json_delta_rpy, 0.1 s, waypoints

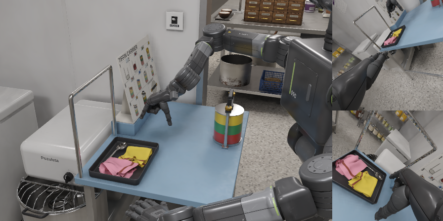R 505 -255 987, 6 -9 -99, 91 -40 9, 71, tips 15 -11 123, 15 105 124, 6 43 74, -10 40 66, -21 39 59. L 545 272 923, 8 -20 -98, -37 91 -21, 29, tips 56 -104 74, 27 -144 97, 4 -153 102, -18 -145 98, -40 -123 85. Base. Camera 599 958 1642, -10 -89 -45, -99 11 0

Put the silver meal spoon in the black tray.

{"right": {"position": {"x": -1.6, "y": 0.8, "z": 2.2}, "rotation": {"roll": 0.0, "pitch": -0.1, "yaw": 0.4}, "grip": 0.73, "thumb": {"thumb_x": 0.0, "thumb_y": -0.7, "thumb_z": 0.1}, "index": {"index_x": 1.0, "index_y": 1.0, "index_z": 0.0}, "middle": {"middle_x": -0.1, "middle_y": -0.4, "middle_z": -1.2}, "ring": {"ring_x": 0.0, "ring_y": 0.0, "ring_z": -0.6}, "little": {"little_x": -0.3, "little_y": 0.0, "little_z": 0.2}}, "left": {"position": {"x": -0.1, "y": 0.6, "z": -0.4}, "grip": 0.32, "thumb": {"thumb_x": -0.1, "thumb_y": 0.0, "thumb_z": 0.0}, "index": {"index_x": 0.1, "index_y": -0.1, "index_z": -0.1}, "middle": {"middle_x": -0.1, "middle_y": 0.0, "middle_z": -0.1}, "ring": {"ring_x": 0.1, "ring_y": 0.0, "ring_z": -0.1}, "little": {"little_x": 0.1, "little_y": 0.9, "little_z": 0.8}}, "base": {"forward": -0.5, "left": -0.4, "turn_left": 0.0}}
